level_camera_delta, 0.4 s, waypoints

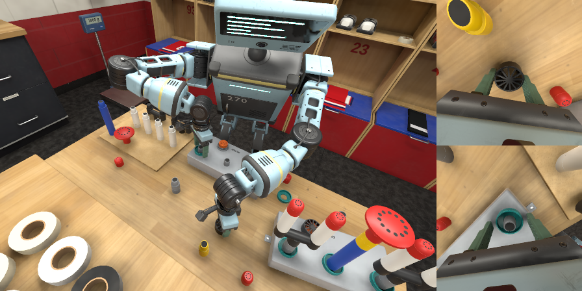R -32 627 622, 0 100 0, -48 0 88, 72. L 64 684 315, 0 100 -1, -23 1 97, 55. Base. Camera 705, 5 70 72, 100 -7 0

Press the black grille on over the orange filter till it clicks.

R473470452501500500500 L507476520500500501490 B499500500
